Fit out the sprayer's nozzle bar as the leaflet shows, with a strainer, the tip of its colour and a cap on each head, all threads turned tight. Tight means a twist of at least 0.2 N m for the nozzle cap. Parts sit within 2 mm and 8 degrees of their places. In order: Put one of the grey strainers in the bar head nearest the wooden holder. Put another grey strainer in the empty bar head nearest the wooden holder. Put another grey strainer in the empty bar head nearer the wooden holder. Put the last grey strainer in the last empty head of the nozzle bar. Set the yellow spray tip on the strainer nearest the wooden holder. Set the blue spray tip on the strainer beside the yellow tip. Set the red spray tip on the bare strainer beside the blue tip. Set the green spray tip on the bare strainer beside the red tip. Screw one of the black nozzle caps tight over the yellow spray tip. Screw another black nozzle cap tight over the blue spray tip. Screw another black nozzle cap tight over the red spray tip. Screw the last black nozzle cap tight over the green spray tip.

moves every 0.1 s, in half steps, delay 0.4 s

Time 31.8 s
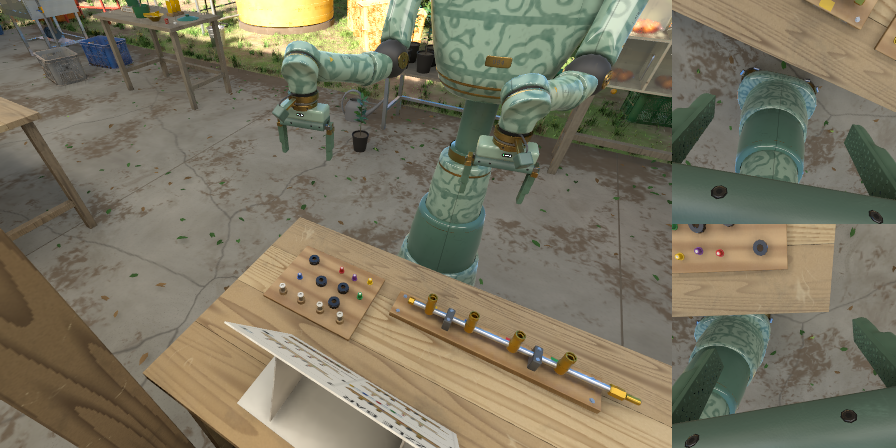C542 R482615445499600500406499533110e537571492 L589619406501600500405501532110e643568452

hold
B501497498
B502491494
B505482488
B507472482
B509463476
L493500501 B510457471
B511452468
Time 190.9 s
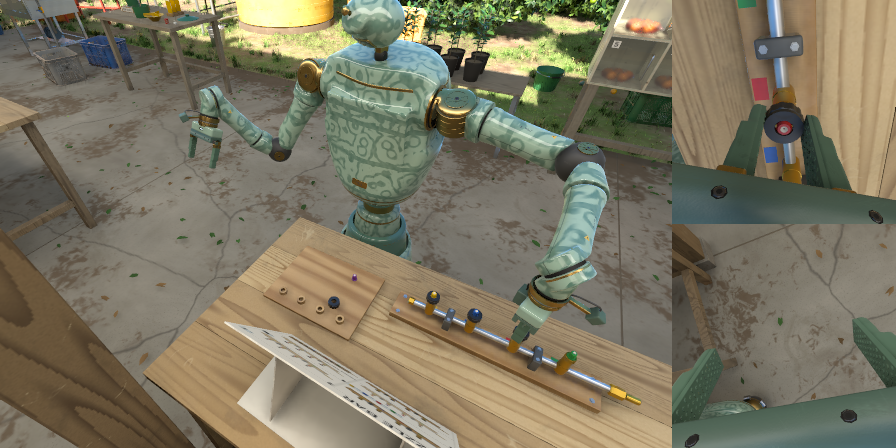C542 R381664515471588462420500561110e447667543 L604673352500600500426500433031e636603415

L499504501500614500500
L499504501501614499500
L499504501501614499500
L499504501500614500500
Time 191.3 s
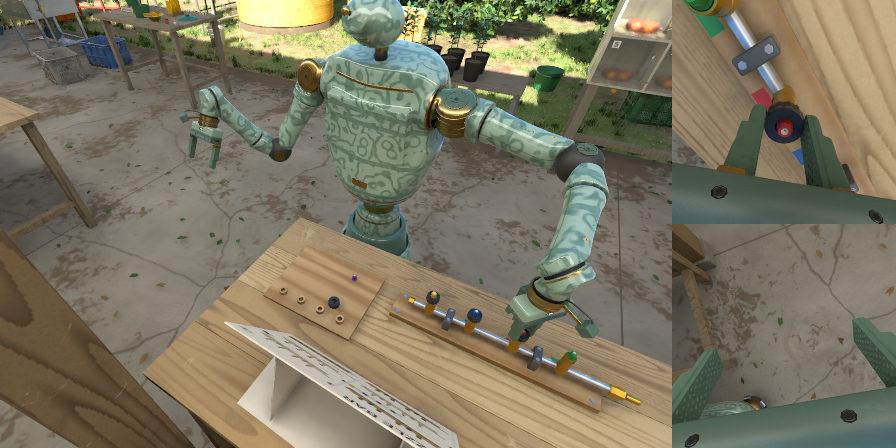C542 R381664515471588462420500561110e447667543 L605673352500600499402500481030e636603415

L497504503500614500500
L497504503500614500500
L497504503500614500500
L497504503500614500500
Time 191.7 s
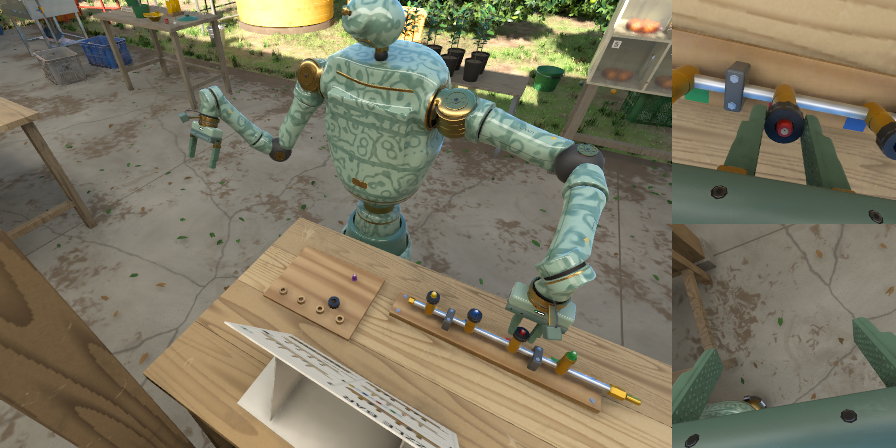C542 R381664515471588462420500561110e447667543 L605673352500600500420500560030e636603415

L497504503500614500500
L497504503500614500500
L499502504500614500500
L497502506500614500500
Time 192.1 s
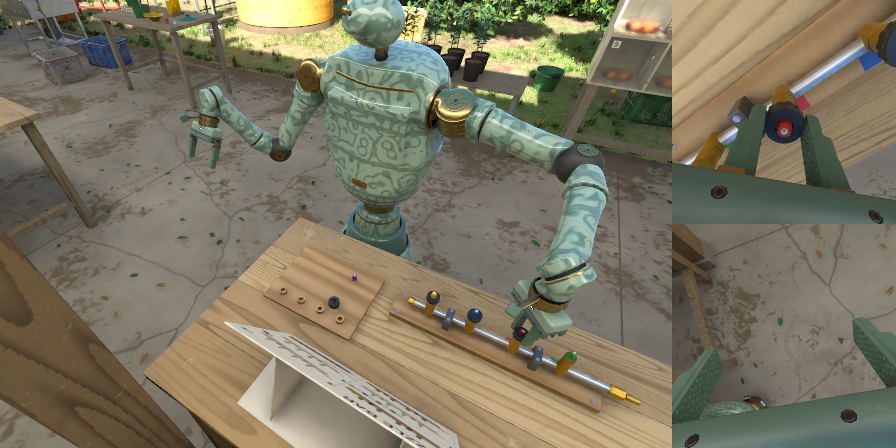C542 R381664515471588462420500561110e447667543 L605673352500600500491500600030e636604415

L497502506500614500500
L497502506500614500500
L497502506500614500500
L499502504500614500500
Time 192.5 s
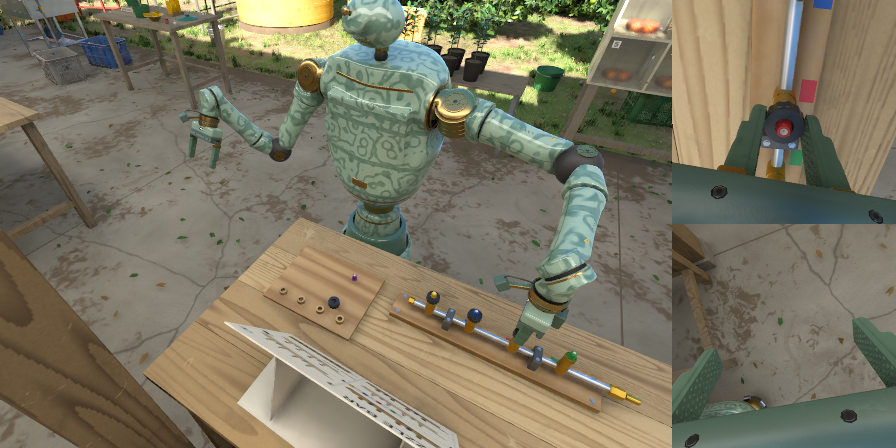C542 R381664515471588462420500561110e447667543 L605674351500600500567500574030e636604415

L499502504501614499500e500494497
L500502506501606499500
L500502506503568500500
L500502506503526500500
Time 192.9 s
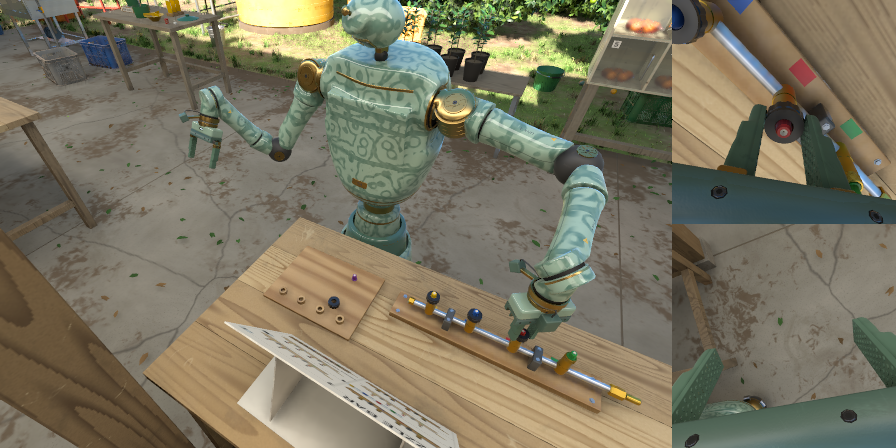C542 R381664515471588462420500561110e447667543 L605674351500600499600500499030e636604415

hold
hold
L500502506501502499514
hold
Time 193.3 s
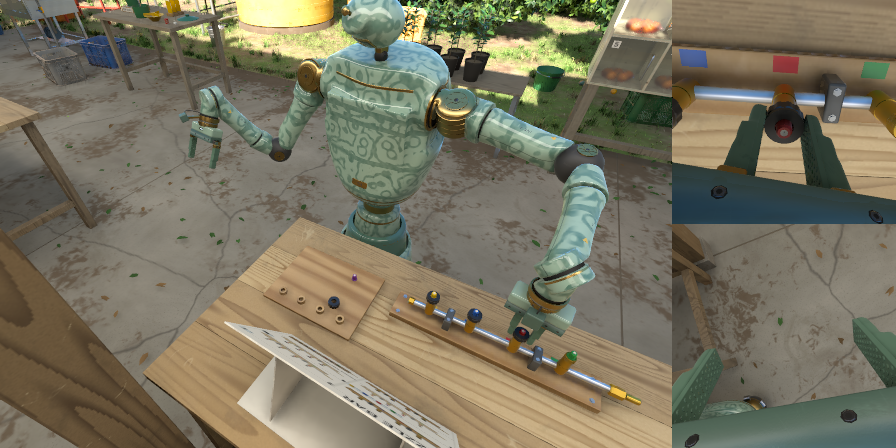C542 R381664515471588462420500561110e447667543 L605674351500600499576500435030e636603415

hold
hold
L500498500500492500500
L500498500500454500500
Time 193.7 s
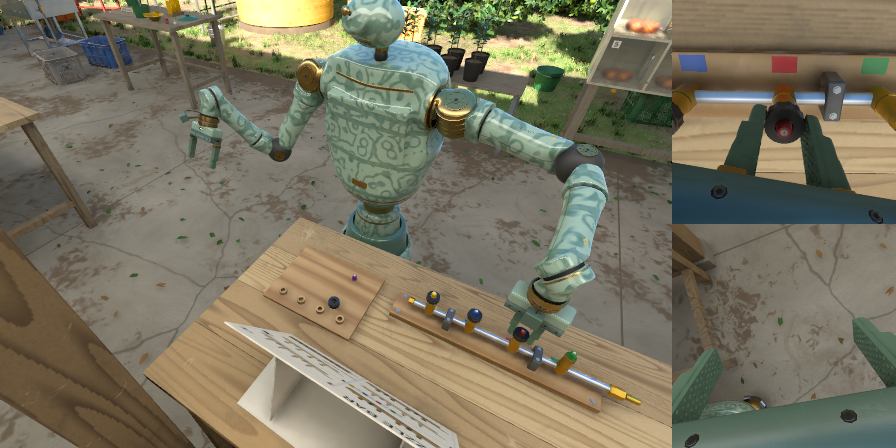C542 R381664515471588462420500561110e447667543 L604674352500600499575499433035e636603415

L500498500500414500500
L500500500500394500500
L500500500499390501500
L501500501499390501500
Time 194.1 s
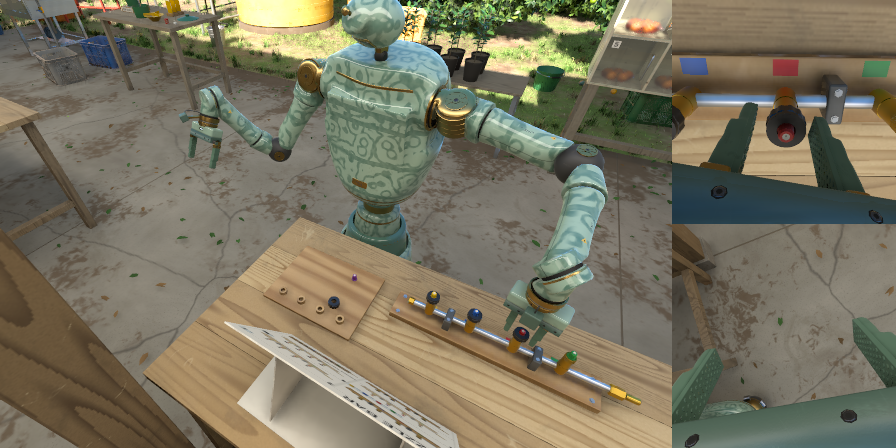C542 R381664515471588462420500561110e447667543 L604674352501600500579499438044e636603415

L501498501500390500500
L500498500500390500500
L500500500500390500500
L501500501500390500500
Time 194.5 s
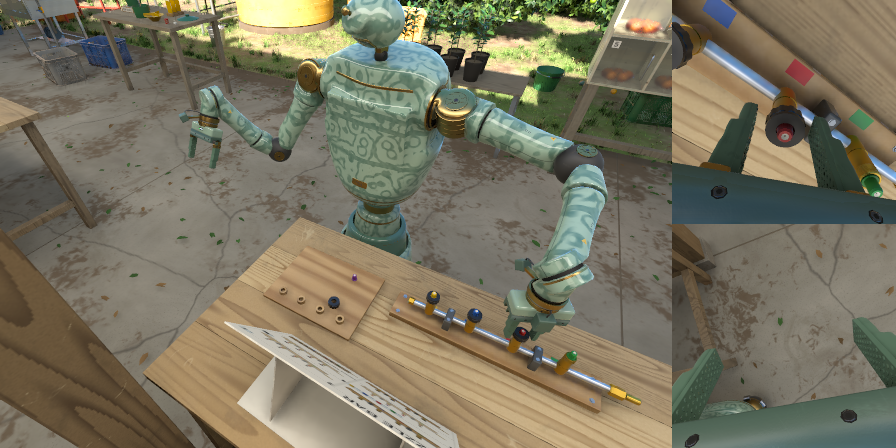C542 R381664515471588462420500561110e447667543 L604674352500600500600500501044e636604415

L501498501500390500500
L500498500500390500500
L500500500501390501500
L500500500501390501500
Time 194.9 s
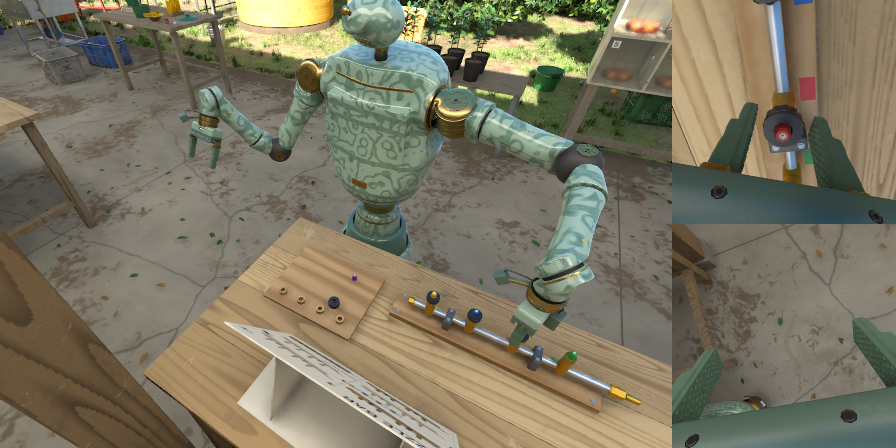C542 R381664515471588462420500561110e447667543 L604674352500600500568500574044e636604415

L500500500500390500500
L499498501500390500500
L499498501500390500500
L501500501500390500500
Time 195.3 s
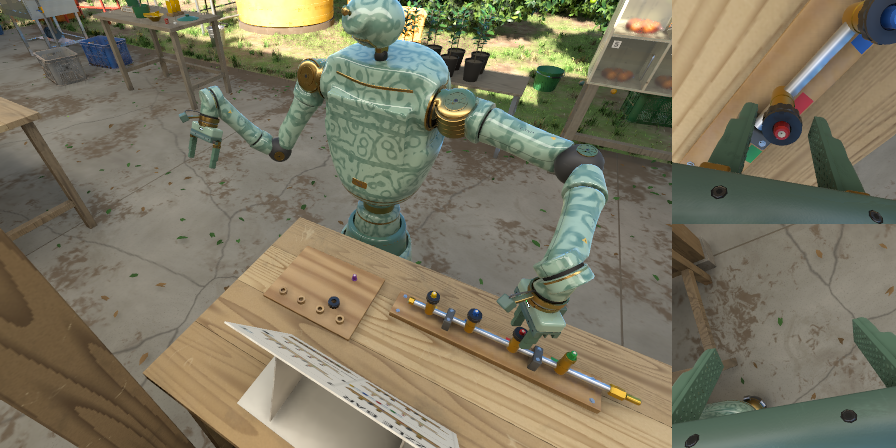C542 R381664515471588462420500561110e447667543 L605674352500600500492500600044e636604415

L501500501500390500500
L500498500500390500500
L500498500500390500500
L500500500501390501500
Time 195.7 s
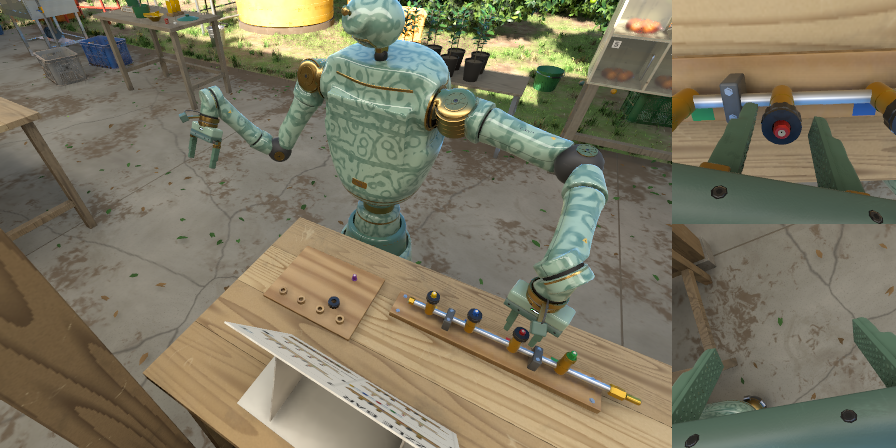C542 R381664515471588462420500561110e447667543 L604674352500600500422500562044e636604415

L501500501501390501500
L501500501500390500500
L500498500500390500500
L500498500500388500500
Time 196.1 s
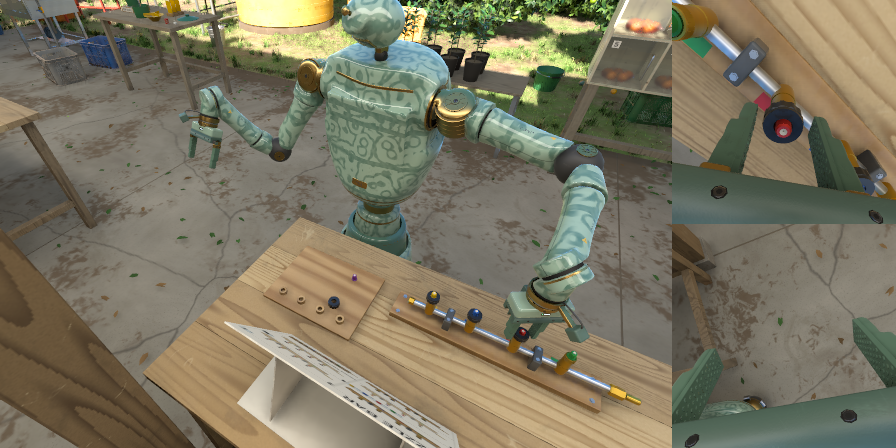C542 R381664515471588462420500561110e447667543 L604674352500600500401500485044e636604415

L500500500500390500500
L499500501500390500500
L499498501500398500500
L501498501500436500500
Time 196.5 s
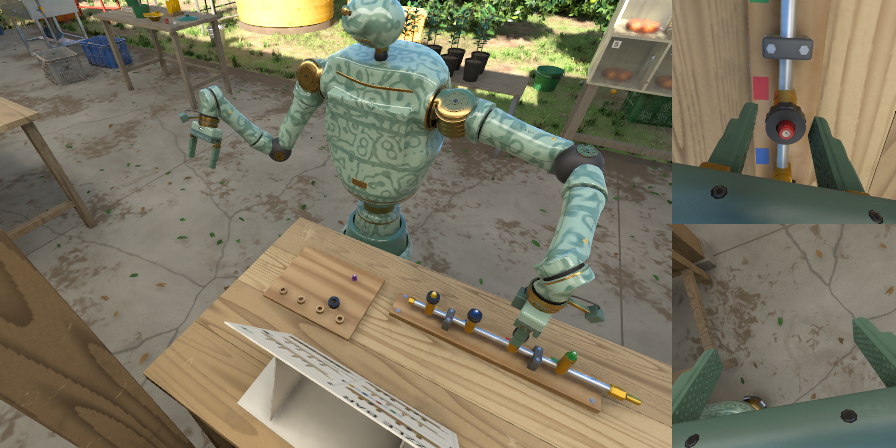C542 R381664515471588462420500561110e447667543 L605674352500600500443500418044e636604415

L501498501500476500500
L500500500
hold
hold
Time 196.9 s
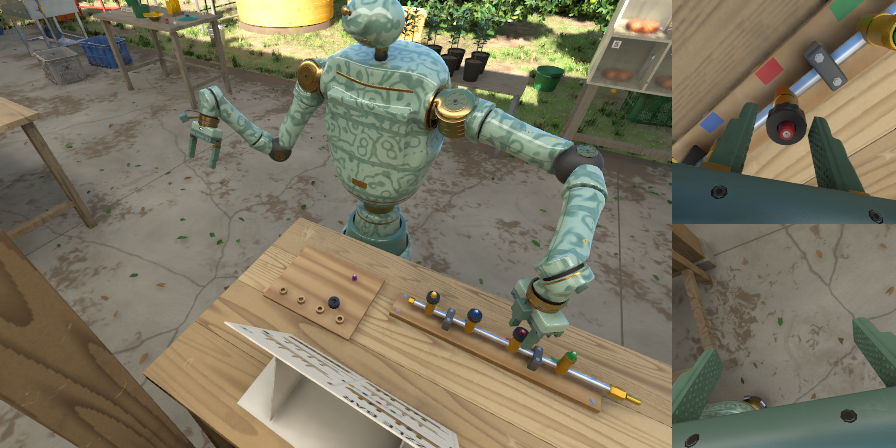C542 R381664515471588462420500561110e447667543 L604674352500600500520500402044e636604415

L501498499
L500498497500500500481
hold
L500500500
hold
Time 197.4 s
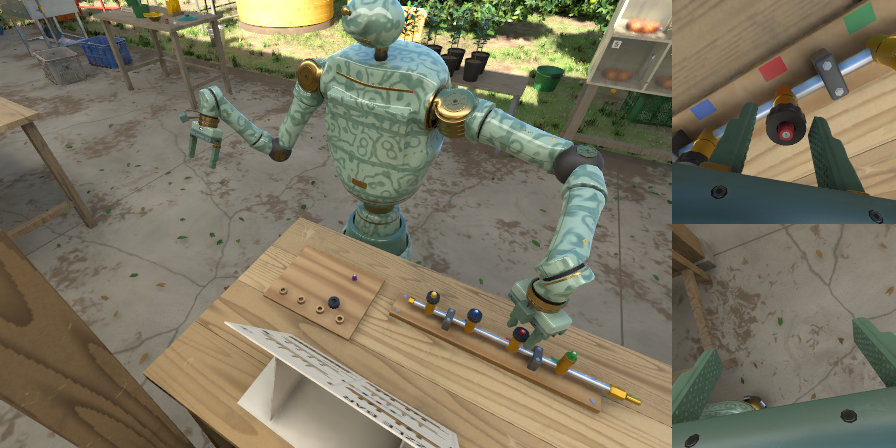C542 R381664515471588462420500561110e447667543 L604674352500600500530500405044e636604415

L500500500500508500494
L500500500500546500500
L500500500499588501500
L500500500499608501500
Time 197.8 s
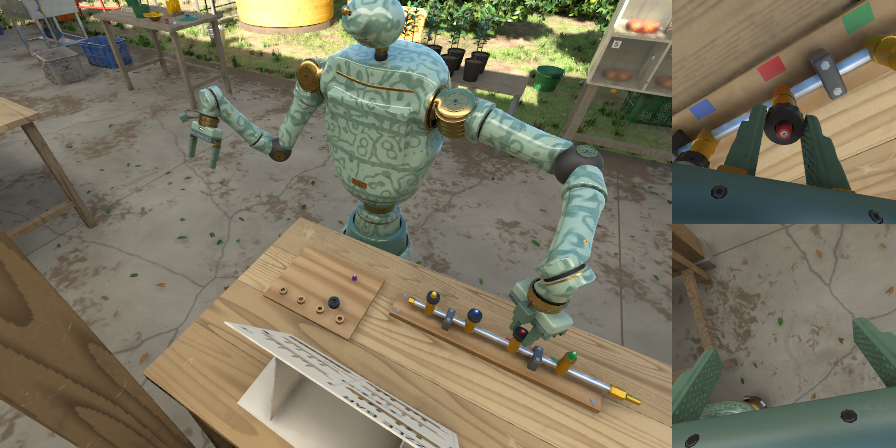C542 R381664515471588462420500561110e447667543 L605674351500600500530500405030e635604415

L500500500500612500500
L500500500500612500500
L500500500499612501500
L500500500499612501500
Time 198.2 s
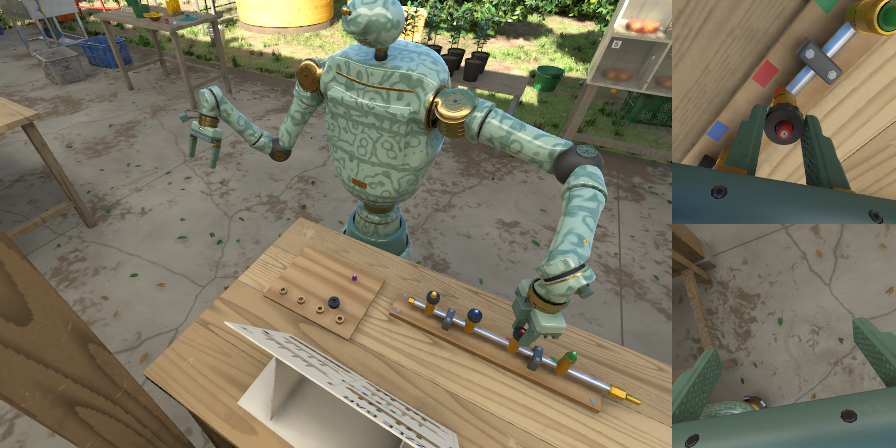C542 R381664515471588462420500561110e447667543 L605674351500600500487500401030e635604415

L500500500499612501500
L499498499499614501500
L499498499499612501500
L499498499499612501500
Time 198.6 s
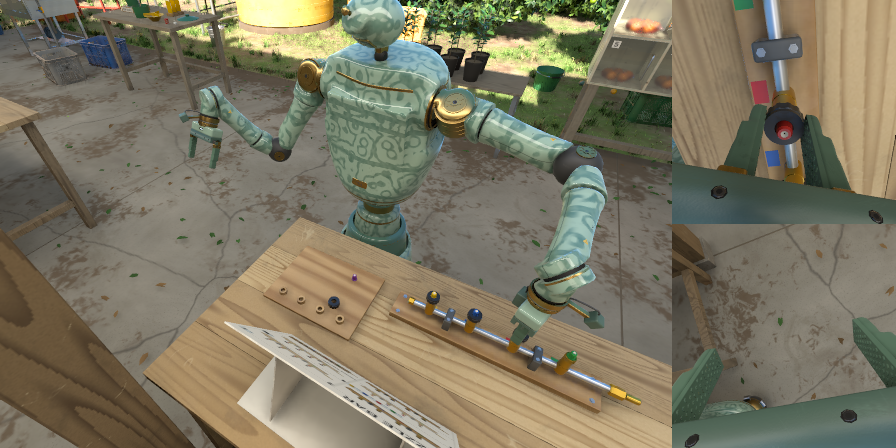C542 R381664515471588462420500561110e447667543 L605674352500600500418500443030e635604415

L500498500499612501500
L500498500499612501500
L499498499500612500500
L499498499500612500500
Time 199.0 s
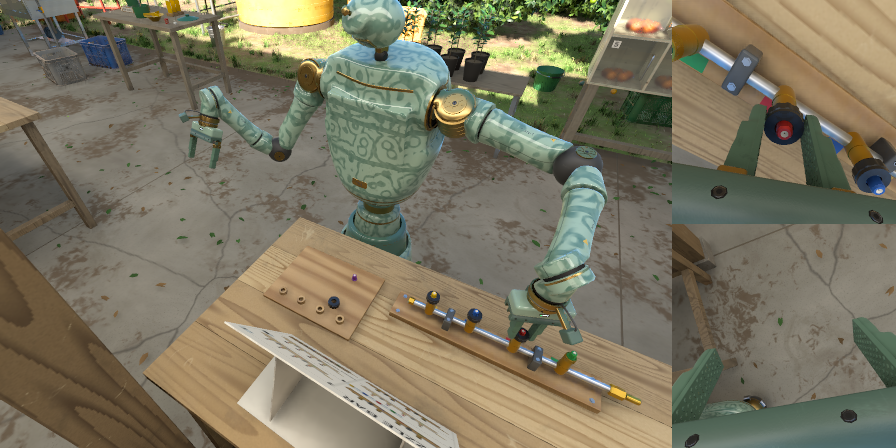C542 R381664515471588462420500561110e447667543 L605674352500600500403500523030e635605415

L499498499500614500500
L500498500500612500500
L500498500501612501500
L500498500500612500500
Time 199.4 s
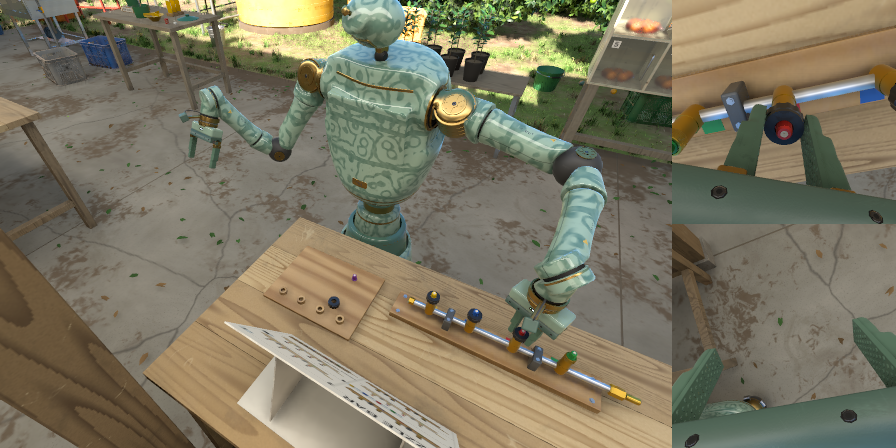C542 R381664515471588462420500561110e447667543 L605674351500600500452500588030e635605415

L500498500500612500500
L500498500500612500500
L500498500500612500500
L500498500500614500500e499494496
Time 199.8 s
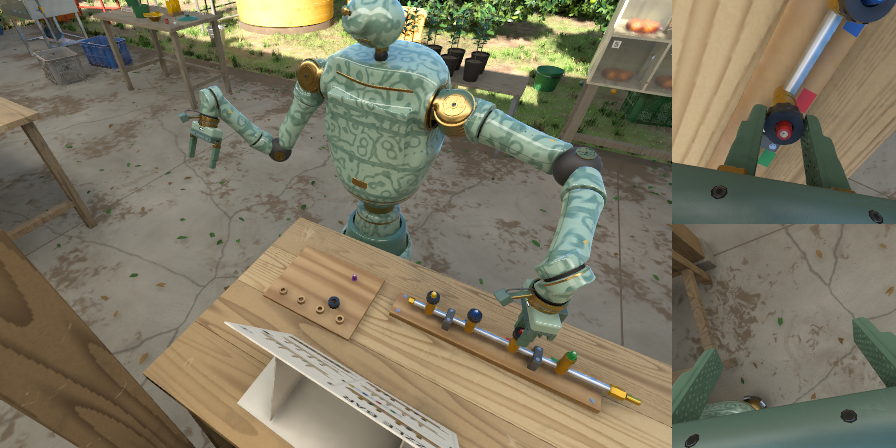C542 R381664515471588462420500561110e447667543 L605674351500600500533500594030e635605415

L500498500500614500500
L500498500500612500500
L500498500500612500500
L500498500500612500500
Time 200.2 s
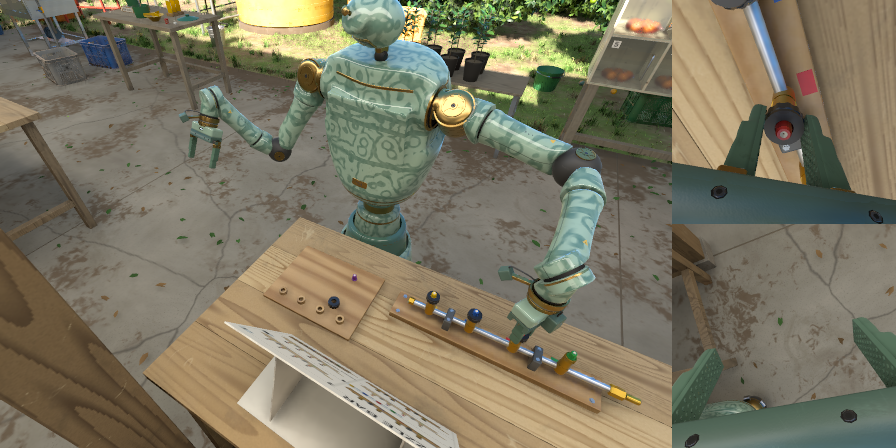C542 R381664515471588462420500561110e447667543 L605674351500600500592500539030e635606415

L500498500500604500500
L500498500500566500500
hold
L500498500500504500500
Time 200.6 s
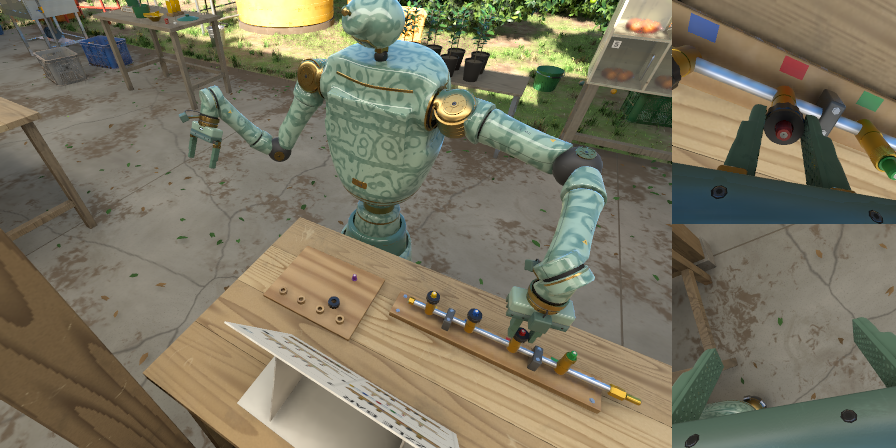C542 R381664515471588462420500561110e446668544 L605674351500600500591500458030e635605415

hold
L500498500500500500514
hold
hold
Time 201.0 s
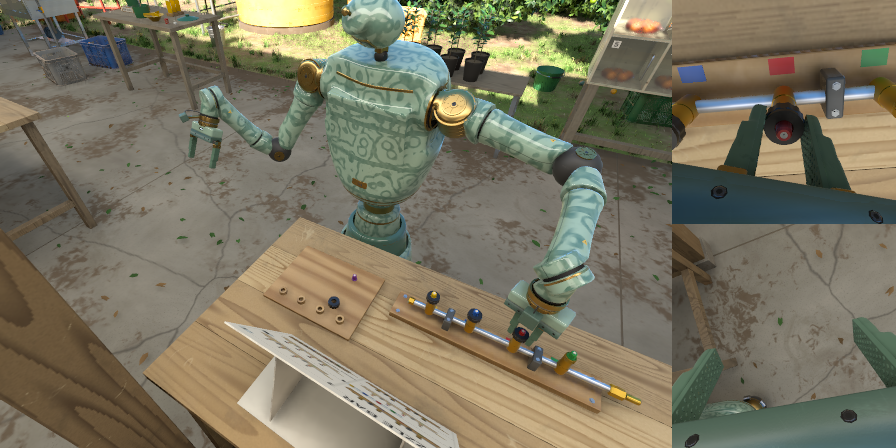C542 R381664515471588462420500561110e446667544 L605674351500600500567500426030e635605415

hold
L501498501500492500500
L501498501500454500500
L500500500500412500500
L500500500500392500500
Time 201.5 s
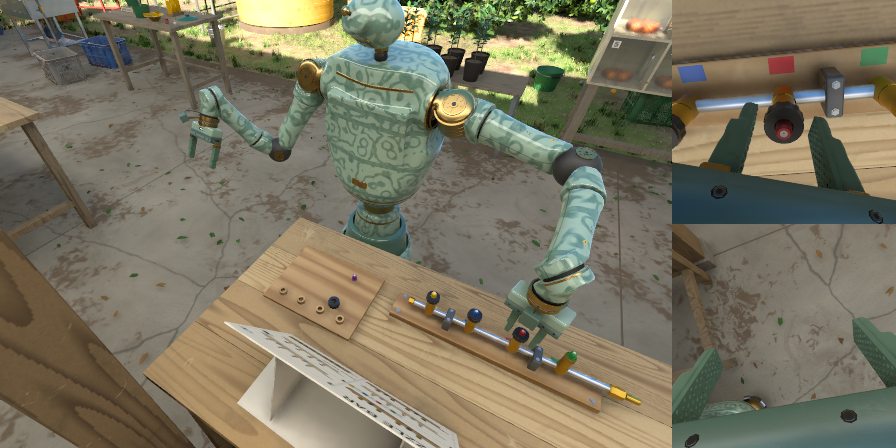C542 R381664515471588462420500561110e447667544 L604674351500600500567500426044e635605415

L500500500500388500500
L501498501500388500500
L500498503500388500500
L499498501500388500500
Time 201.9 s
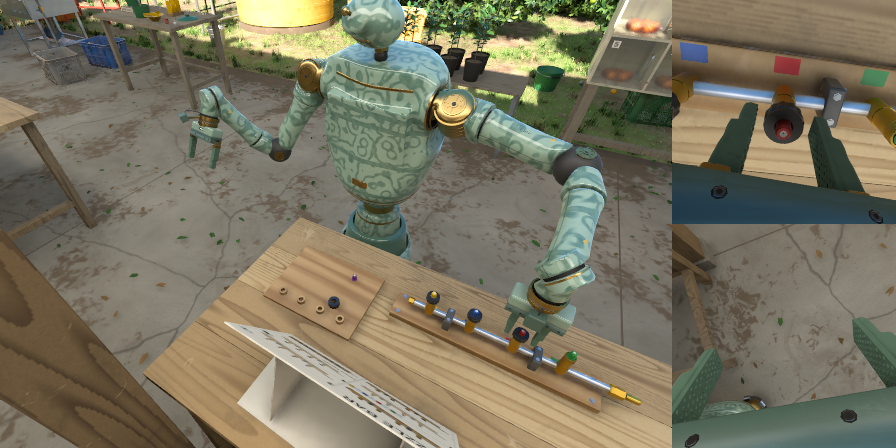C542 R381664515471588462420500561110e447668544 L605674351500600500588500452044e635605415

L500500500500388500500
L500500500500388500500
L501500501500388500500
L501498501500388500500
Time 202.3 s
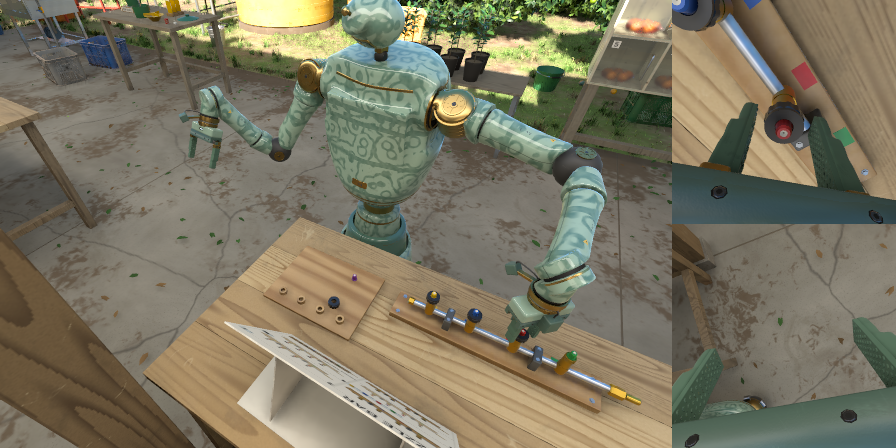C542 R381664515471588462420500561110e447668544 L605674351500600500595500533044e635605415

L500498500500388500500
L500498500500388500500
L500500500501388501500
L500500500501388501500
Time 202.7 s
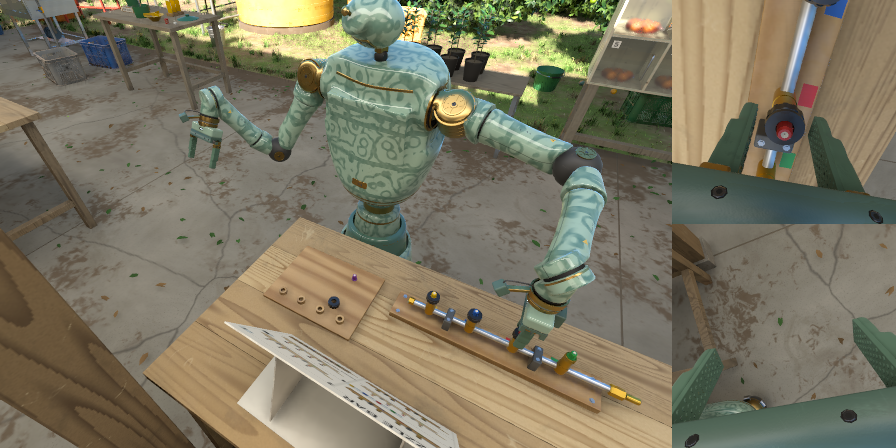C542 R381664515471588462420500561110e447668544 L605674351500600500539500592044e636605415

L499500501500388500500
L499498501500388500500
L501498501500388500500
L501498501500388500500
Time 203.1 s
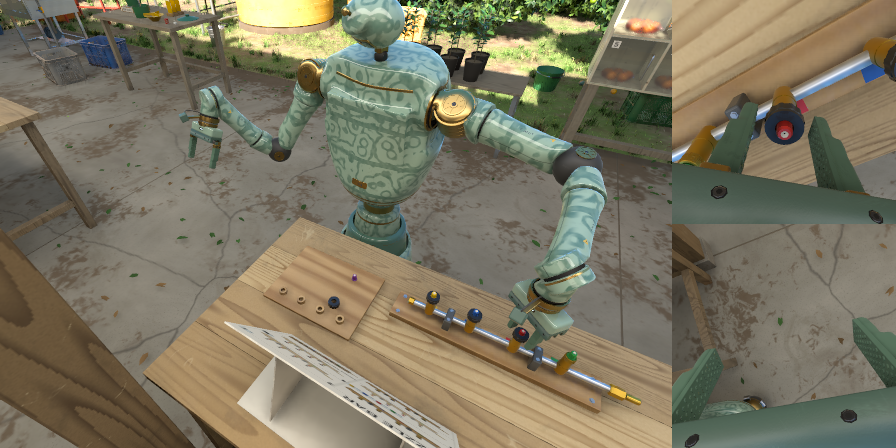C542 R381664515471588462420500561110e447668544 L605674351500600500458500591044e636605415

L500500500500388500500
L500500500500388500500
L500500500501388501500
L500498500501388501500
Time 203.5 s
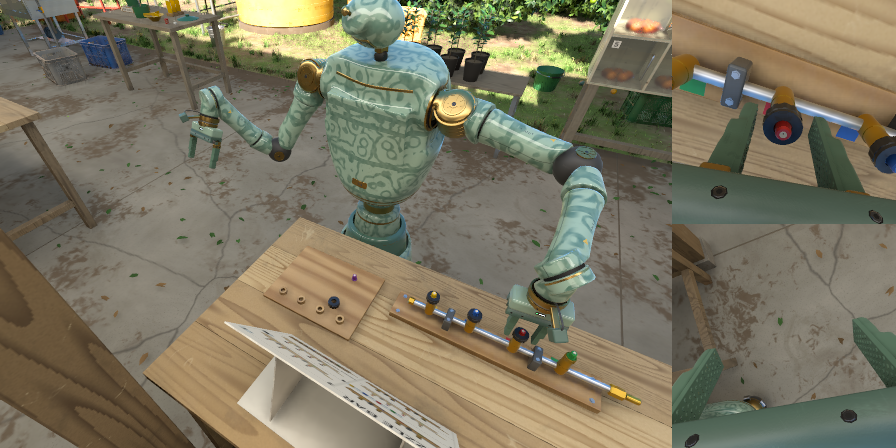C542 R381664515471588462420500561110e447668544 L605674351500600500402500520044e636605415

L500498500500388500500
L501500501500388500500
L501500501500388500500
L501498501500388500500
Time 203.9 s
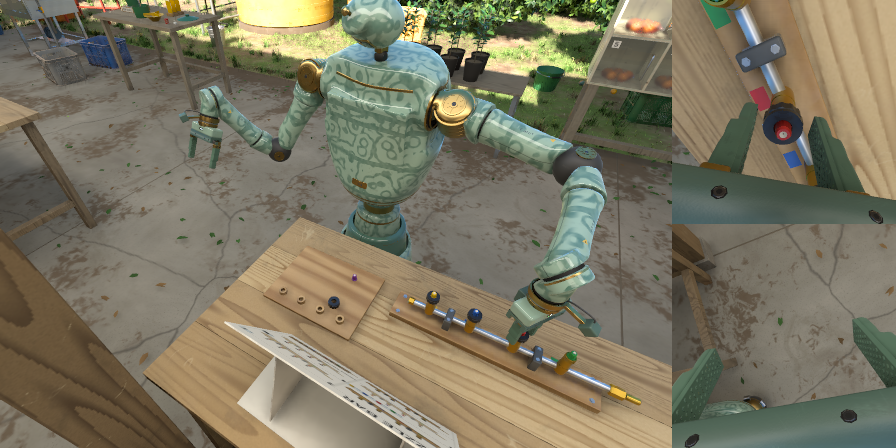C542 R381664515471588462420500561110e447668544 L604674351500600500414500449044e636605415

L500498500500396500500
L500500500500434500500e499492496
hold
hold
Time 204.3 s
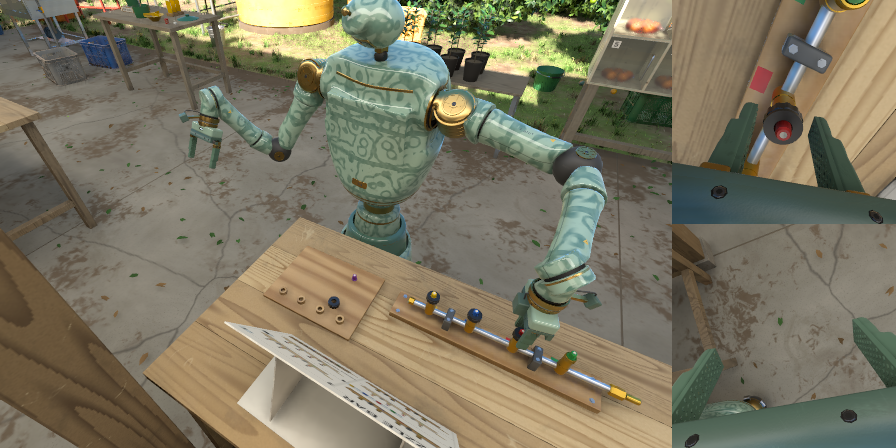C542 R381664515471588462420500561110e447668544 L605674351500600500480500402044e636605415

L500500503500500500500
hold
L500498500
L500498500500500500481
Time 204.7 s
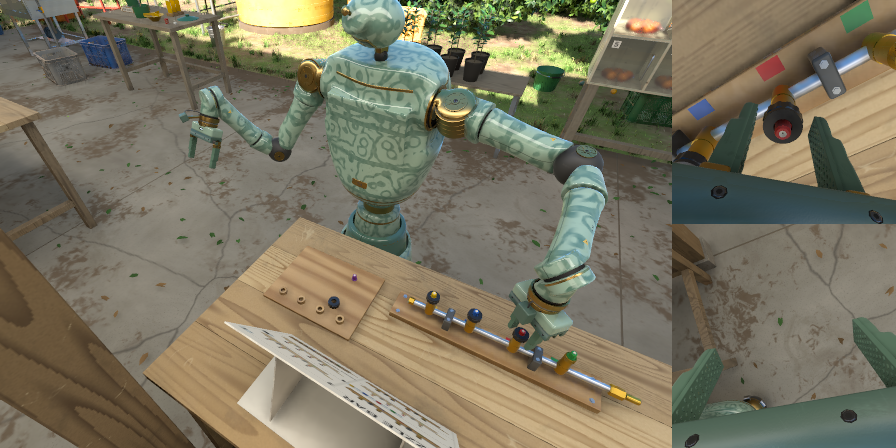C542 R381664515471588462420500561110e447667543 L605674351500600500530500405044e635604415

hold
hold
hold
L501498499500508500494
L500498500500546500500
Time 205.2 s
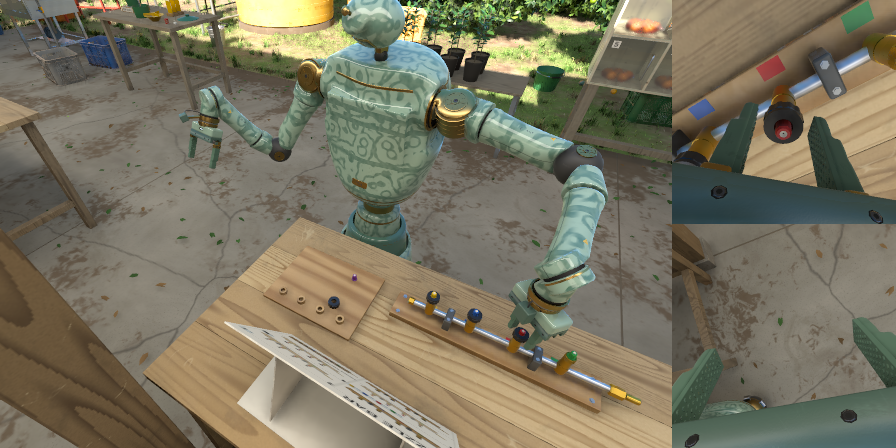C542 R381664515471588462420500561110e447667543 L604674351500600500530500405031e635604415

L500498500500588500500
L501498499500608500500
L501498499500612500500
L501498499499614501500
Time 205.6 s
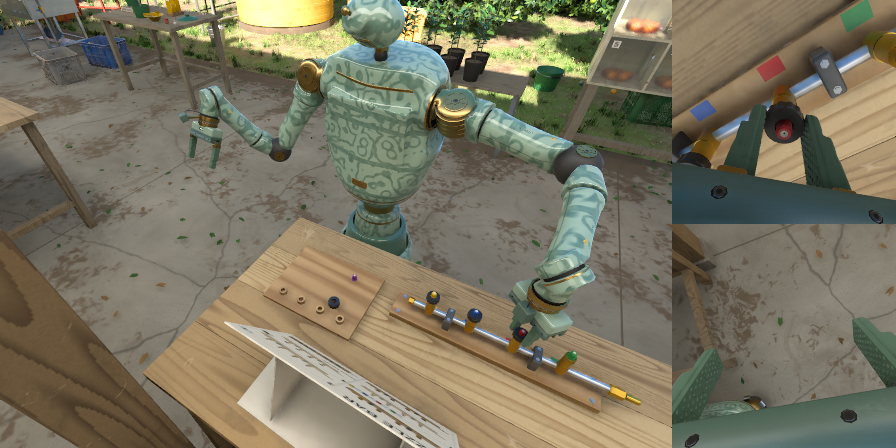C542 R381664515471588462420500561110e447667543 L604674351500600500524500403030e635604415

L501498499499614501500
L501498499499612499500
L501498499499612499500
L500498497499612501500
